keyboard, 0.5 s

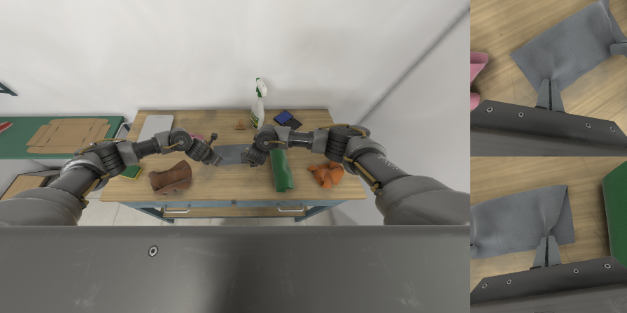R 77 699 403, -4 91 40, 100 0 9, 2. L -87 698 407, 29 90 33, 74 0 -67, 2. Base. Head 0 59. Camera 1574, 0 86 52, 100 0 0

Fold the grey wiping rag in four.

R> d1 f4 s2 e1 x2 L> f5 s3 x2
